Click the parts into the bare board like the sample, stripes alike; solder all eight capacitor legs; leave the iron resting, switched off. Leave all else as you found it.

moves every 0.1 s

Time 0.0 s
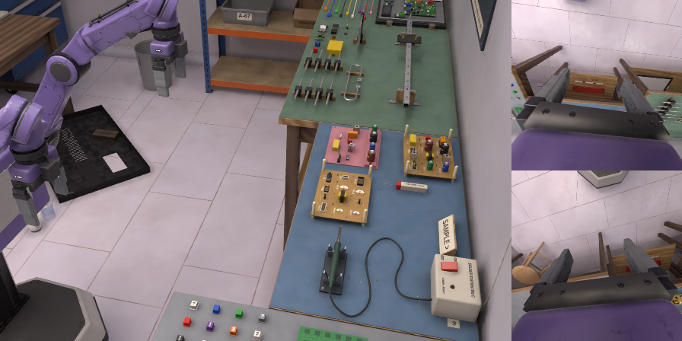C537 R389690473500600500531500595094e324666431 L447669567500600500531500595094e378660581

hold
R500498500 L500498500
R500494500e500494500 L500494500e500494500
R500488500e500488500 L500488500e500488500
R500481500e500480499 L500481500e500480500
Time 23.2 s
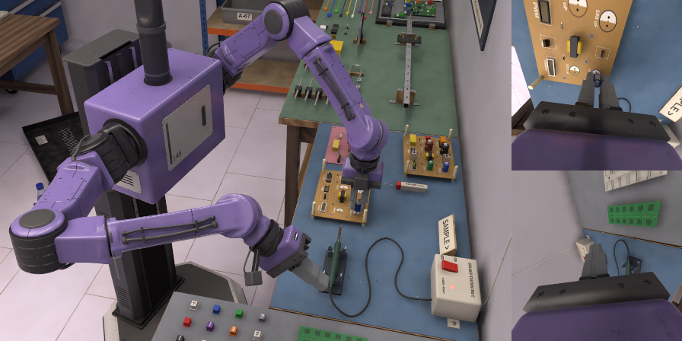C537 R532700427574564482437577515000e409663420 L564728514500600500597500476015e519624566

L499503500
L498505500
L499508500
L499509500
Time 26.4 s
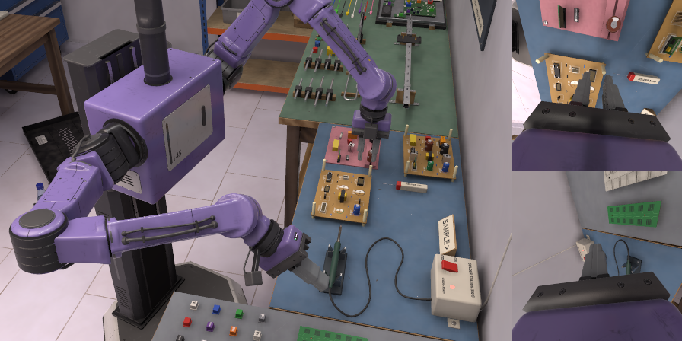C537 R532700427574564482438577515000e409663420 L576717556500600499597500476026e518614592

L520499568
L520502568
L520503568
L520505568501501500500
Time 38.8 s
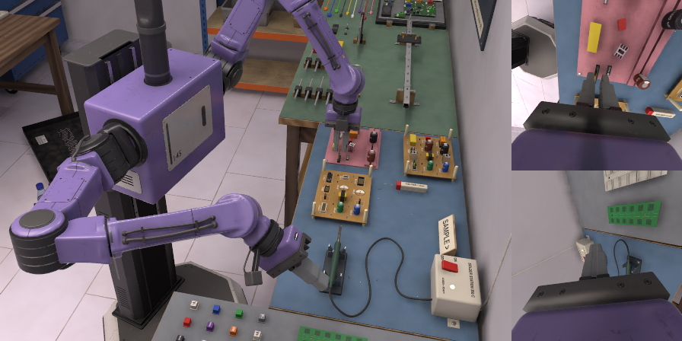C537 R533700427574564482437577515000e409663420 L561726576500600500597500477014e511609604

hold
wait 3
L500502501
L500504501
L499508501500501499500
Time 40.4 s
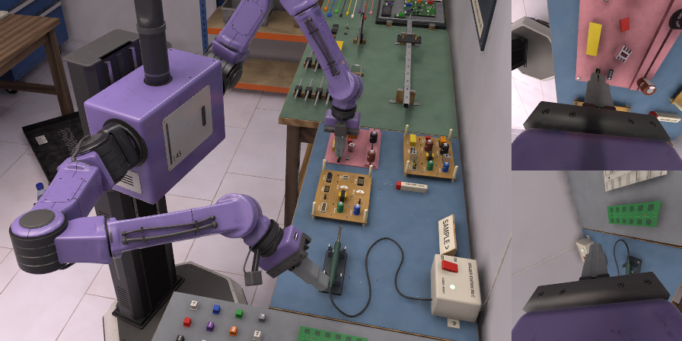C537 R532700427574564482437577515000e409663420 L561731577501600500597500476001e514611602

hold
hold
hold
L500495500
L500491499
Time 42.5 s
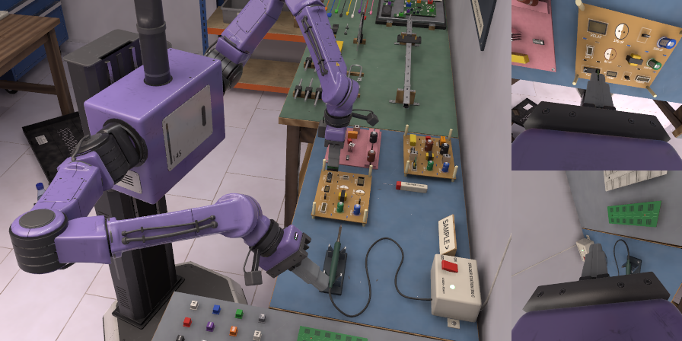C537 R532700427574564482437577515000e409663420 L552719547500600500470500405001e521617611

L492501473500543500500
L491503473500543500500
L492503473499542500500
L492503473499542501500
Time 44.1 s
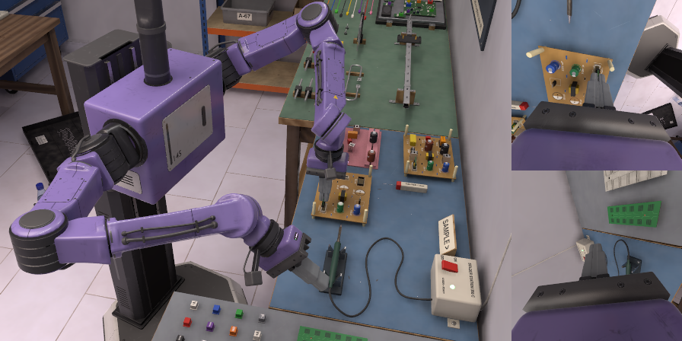C537 R532700427574564482438577515000e409663420 L543724520499600500403499524001e542641598

L500504500
L500503500
hold
hold
hold
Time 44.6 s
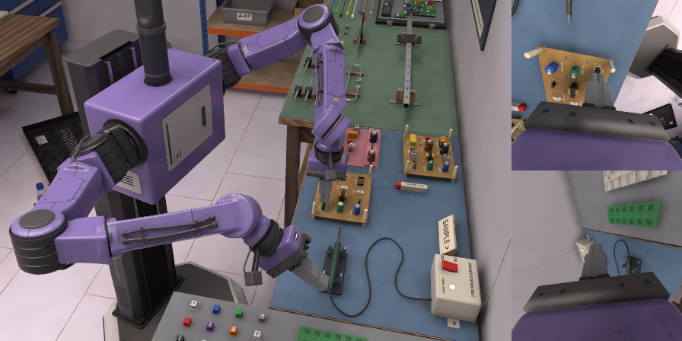C537 R532700427574564482437577515000e409663420 L543725520499600500403499524001e542643599

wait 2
L500501500
L500502500
L500504500
L500505500
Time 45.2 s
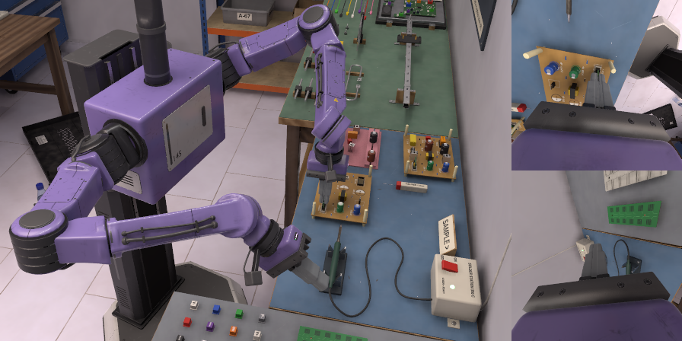C537 R532700427574564482437577515000e409663420 L543726520499600500403499524001e543643599

L500507500
L499508500
L499509500
L499510500
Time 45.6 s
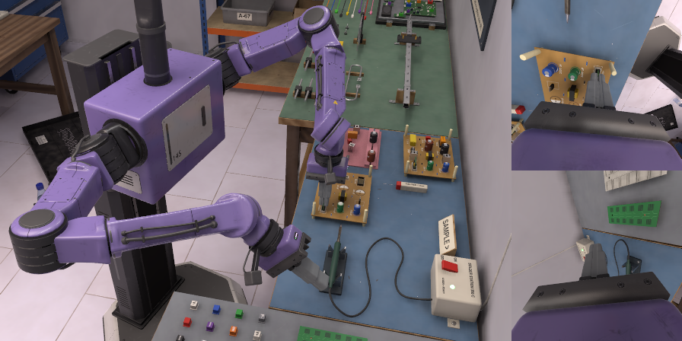C537 R532700427574564482438577515000e409663420 L543728520500600500403500524001e543643598

L500512500
L500512500
hold
hold
L500509500
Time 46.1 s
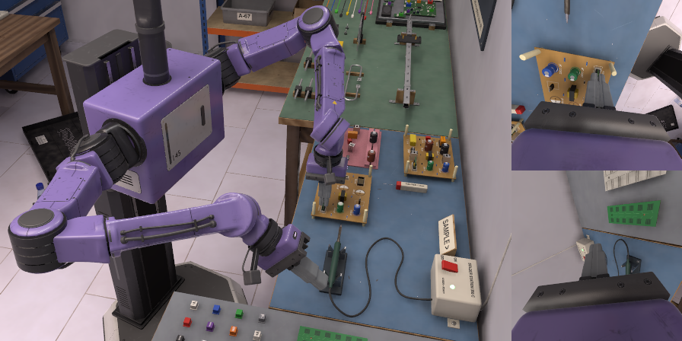C537 R532700428575564482438577515000e409663420 L543728520500600500403500524001e543644598

L500506500
hold
hold
L500505500
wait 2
L500503500
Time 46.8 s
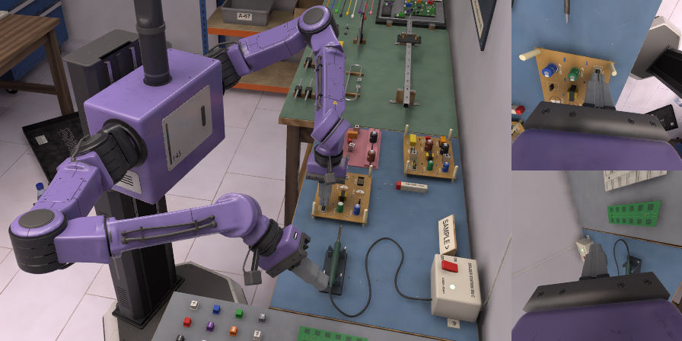C537 R532700427574564482438577515000e409663420 L543728520500600500403500524001e543643598

L500501500500500500512
L500500500
hold
hold
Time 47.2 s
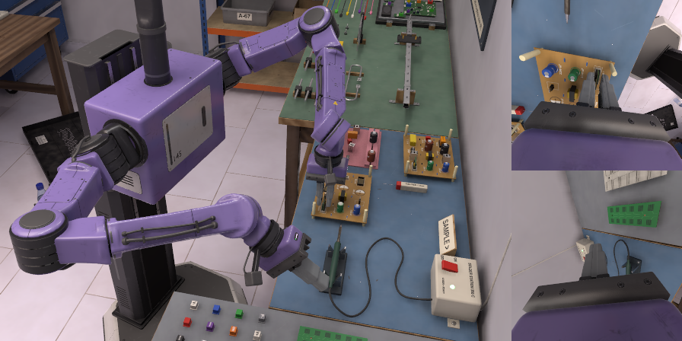C537 R533700427574564482437576515000e409663420 L543728519500600500403500524013e543643598

L499499501
L498496501
L498493501
L497490501
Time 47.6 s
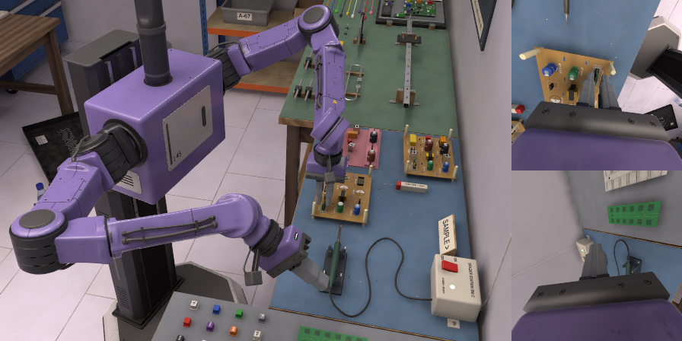C537 R533700427574564482437577515000e409663420 L543727520500600500403500524013e543643599

L497490501
L497492501
hold
hold
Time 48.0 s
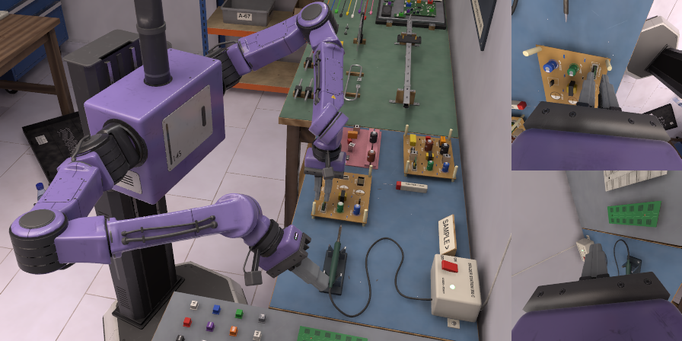C537 R532700427574564482437577515000e409663420 L542724520500600500403500524013e542641599

hold
L500500500500500500487
hold
hold
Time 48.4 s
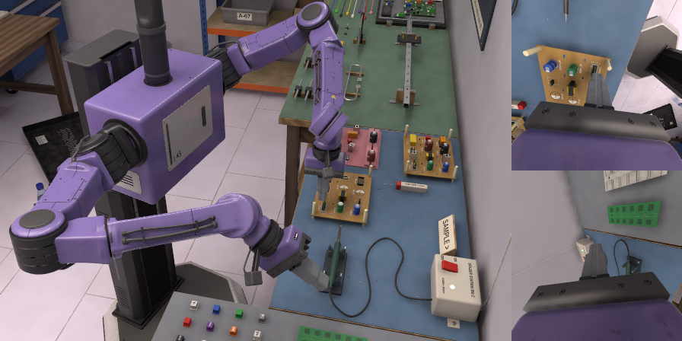C537 R532700427574564482437577515000e409663420 L542724520500600500403500524000e542641599

hold
L500501500
L500502500
L500505500
L500507500
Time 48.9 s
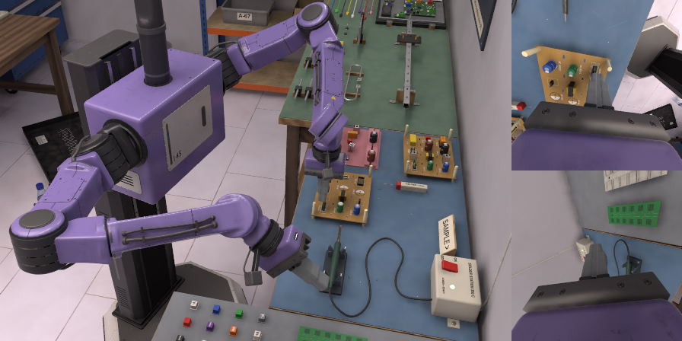C537 R532700427574564482437577515000e409663420 L542725520500600500403500524000e542641599

L500509500
L500510500
L500509500
L500511500
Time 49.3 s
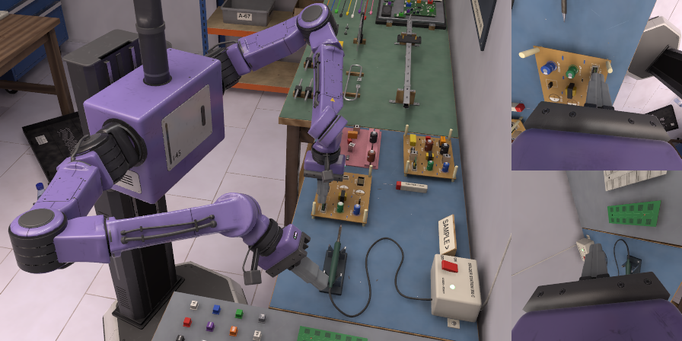C537 R532700427574564482438577515000e409663420 L542726520500600500403501524000e542642599

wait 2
L500509500
L500506500
L500504500
hold
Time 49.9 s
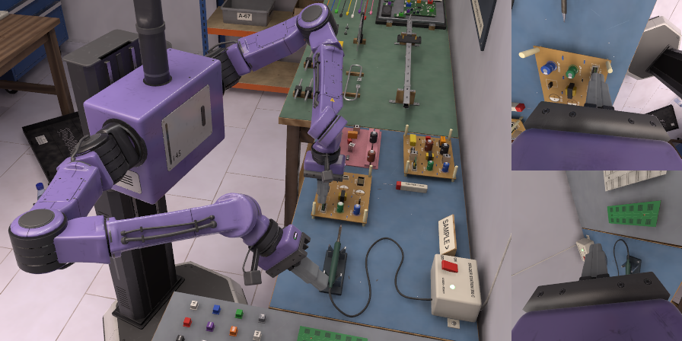C537 R532700427574564482438577515000e409663420 L542726520500600500403501524000e542642599

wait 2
L500503500
L500500501
L501498502500499501500
L502495505500498501500
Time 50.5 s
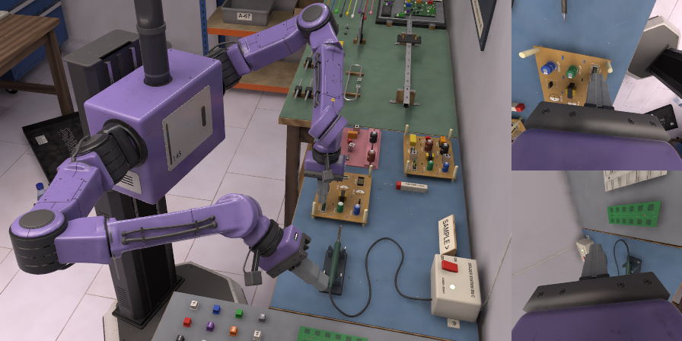C537 R532700427574564482437577515000e409663420 L542726520500600500403500524000e542642599

L505491514500493500500
L509489525500488500500e497496526
L515489539500481500500e495497540
L520491549500476500522
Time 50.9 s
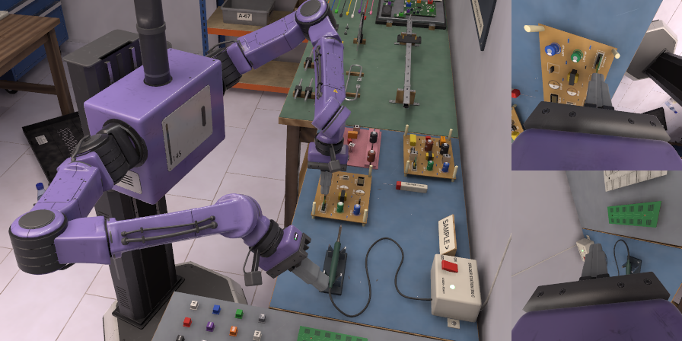C537 R532700427574564482438577515000e409663420 L545723527500600500401500511000e541641607

L523493557500473500500
L524495560501471500500
L523496561501471500500
L524496561501470500500
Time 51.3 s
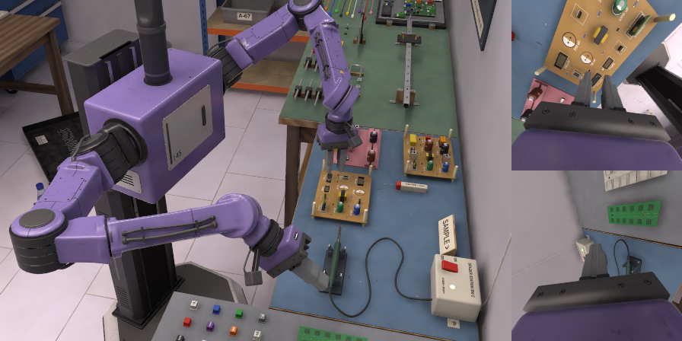C537 R533700427574564482438577515000e409663420 L553721547500600499403500478022e536641626

L524497562501470500500e478521554
L524498562501470500500
L524500562501470500500
L525501562501470500500
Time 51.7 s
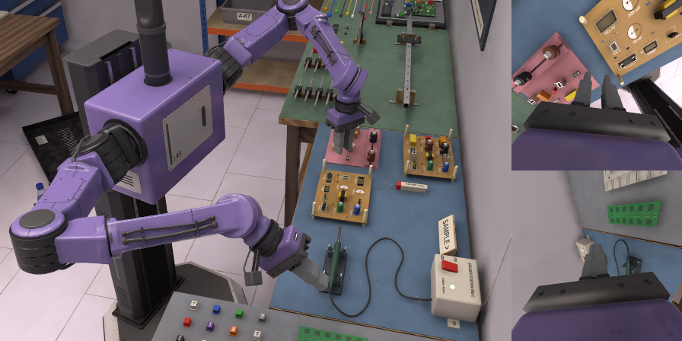C537 R533700427574564482438577515000e409663420 L561720568500600499417499445022e528650645

L524503561501470500500e476551541
L524505561501470500500e477559534
L524506562501470500500
L525506562502470500500
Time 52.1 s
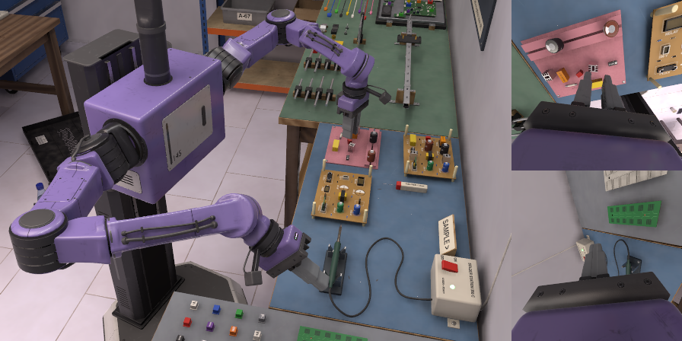C537 R533700427574564482437577515000e409663420 L570721589500600498441499419022e520669658

L523506559502472500500e480542513
L521508555502474500500e483532508
L517511544501479500500
L513512532501484500500
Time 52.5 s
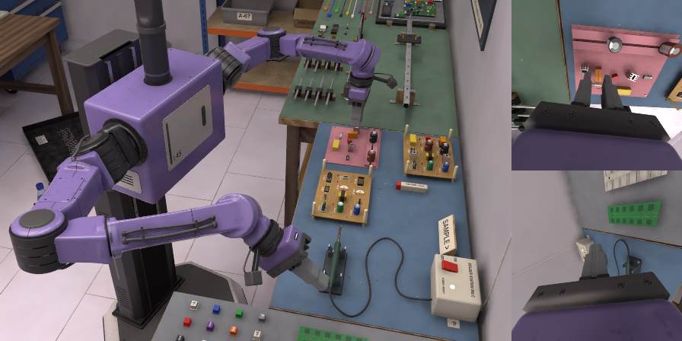C537 R532700427574564482438577515000e409663420 L577724608500600499469499405022e513683661

L507511519
L503509509501496500500
hold
L500503500
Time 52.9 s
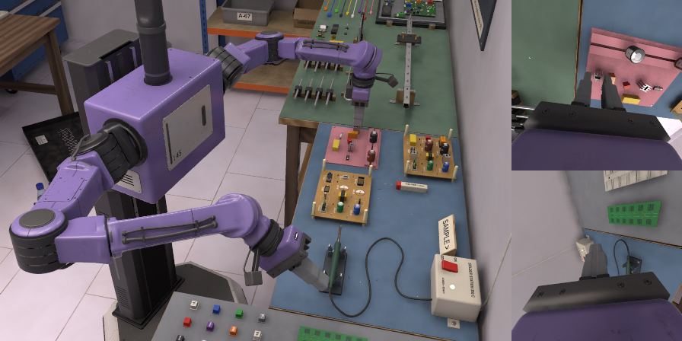C537 R532700427574564482437577515000e409662420 L579727613500600499477499403022e512685662

L500501500
hold
hold
L500501500
L500504500
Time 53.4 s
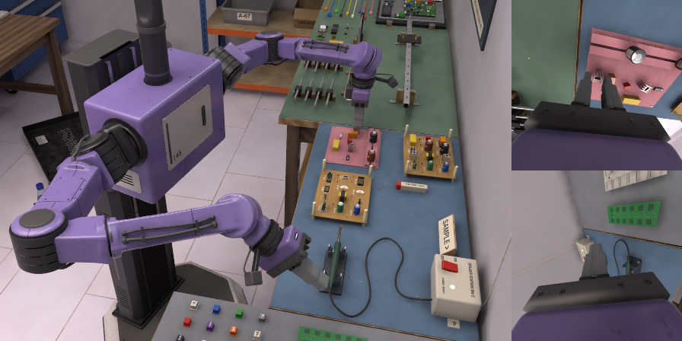C537 R532700427574564482437577515000e409662420 L579727613500600500477500403022e512685662

L500507500
L500510500
L500511500
L500511500
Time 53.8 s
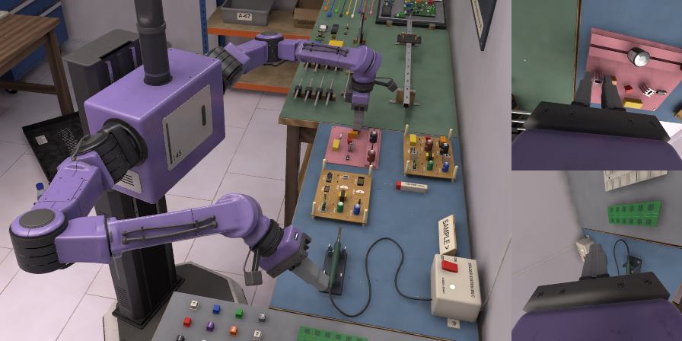C537 R533700427574564482437577515000e409662420 L579731613500600500477500403022e512686662

L500509500
L499506500
L500503500
hold
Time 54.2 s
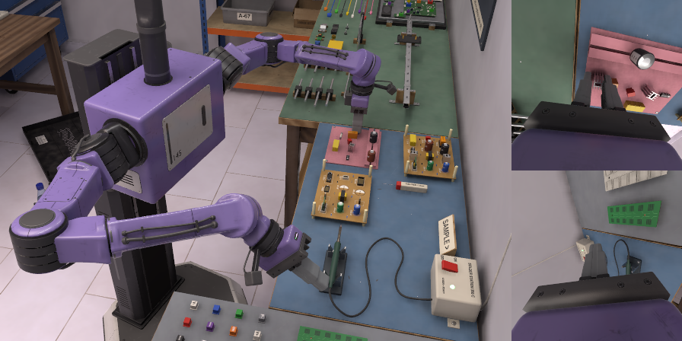C537 R533700427574564482437577515000e409662420 L579733613500600500477500403022e511687662

hold
hold
L500500500500500500478
hold
hold
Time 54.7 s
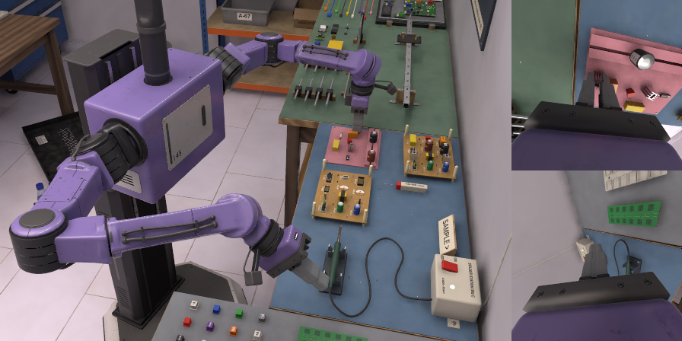C537 R532700427574564482437577515000e409662420 L579733613500600500477500403014e511686662

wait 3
L500496500
L499491499
L499482497
L497477493
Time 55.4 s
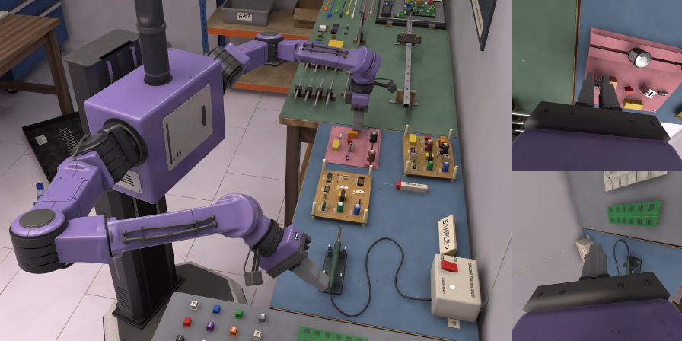C537 R533700427574564482437577515000e409662420 L579730612500600500477500403015e512686662

L493475482
L488477471
L482483457
L478489447
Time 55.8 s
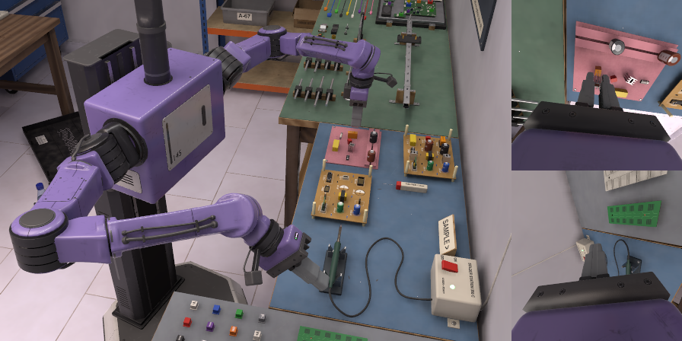C537 R533700427574564482437577515000e409662420 L576722604500600500477500403015e515679661

L475493440
L475495438
L475496438
L475497438
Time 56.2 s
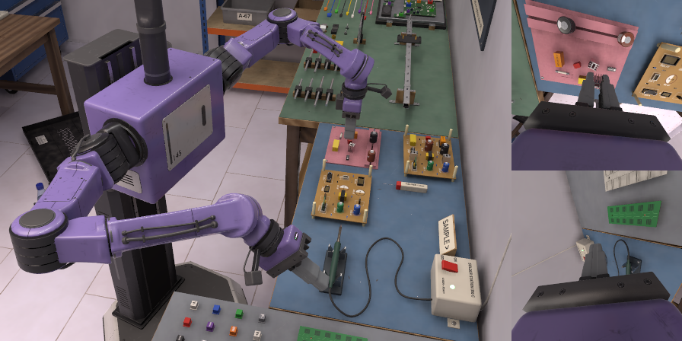C537 R533700427574564482437577515000e409662420 L567720583500600501477501403015e523663654

L474498438
L475500437
L475502437
L475504437
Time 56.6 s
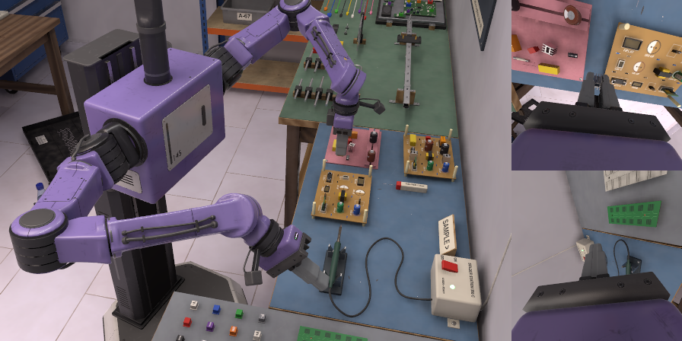C537 R532700427574564482437577515000e409662420 L558720562500600501477501403015e532647639

L475505437e520477444
L475505438
L477505443
L480505450
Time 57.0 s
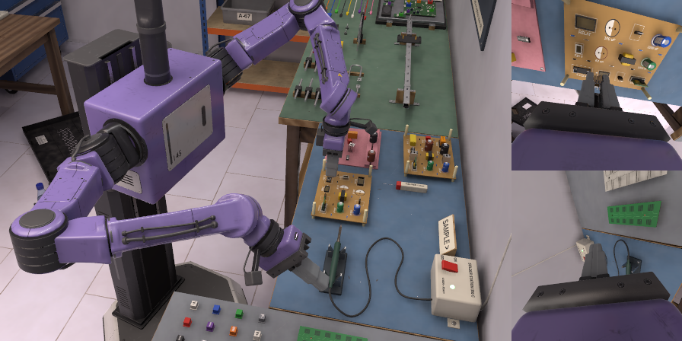C537 R533700427574564482437576515000e409663420 L549722541500600501477501403015e538639619

L486504463499501500500
L491504475
L496503487
L499503495
